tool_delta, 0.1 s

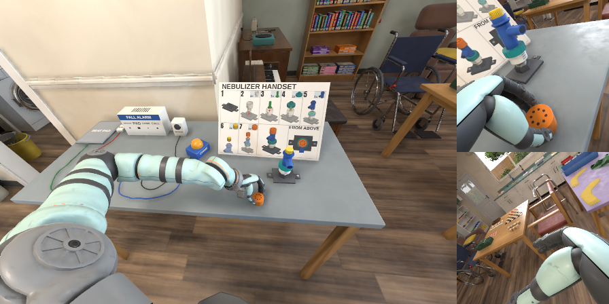R 498 125 4, 23 23 95, 92 28 -29, 81, tips 13 -10 103, 18 89 104, 3 90 105. L 66 511 326, 31 92 -26, -64 0 -77, 30, tips 13 -17 104, 17 -60 106, 4 -60 105. Base. Head 30 36. Camera 535, -4 68 73, 100 6 0

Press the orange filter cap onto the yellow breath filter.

R500500500 L503499494500500500485t501477494i500517495m500507498 B500500500
